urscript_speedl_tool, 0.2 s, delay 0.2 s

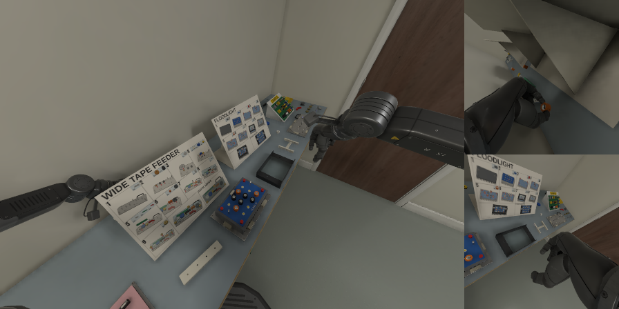R 276 347 393, 0 100 0, 12 0 99, 27, tips 15 17 124, 15 76 126, 7 43 74, -10 41 66, -21 39 60. L -402 593 381, -4 97 24, -85 10 -52, 7, tips 15 -31 124, 16 -62 125, 7 -44 64, -9 -41 57, -21 -41 52. Base. Head 4 42. Camera 650, 0 67 74, 100 0 0

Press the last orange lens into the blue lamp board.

speedl(in_tool([0.000, -0.002, -0.001, 0.00, 0.00, 0.00]), a=5) # right
rq_move(181) # right
set_thumb([0.000, 0.000, 0.000]) # right
set_index([0.000, 0.000, 0.000]) # right
set_middle([0.000, 0.000, 0.000]) # right
set_ring([0.000, 0.000, 0.000]) # right
set_little([0.000, 0.000, 0.000]) # right
speedl(in_tool([-0.034, 0.013, -0.138, 0.02, -0.12, 0.02]), a=5) # left
rq_move(255) # left
set_thumb([0.000, 0.000, 0.000]) # left
set_index([0.000, 0.000, 0.000]) # left
set_middle([0.000, 0.000, 0.000]) # left
set_ring([0.002, -0.008, -0.004]) # left
set_little([0.000, 0.000, 0.000]) # left
set_base([0.000, 0.000, 0.00])
set_head([0.00, 0.00])
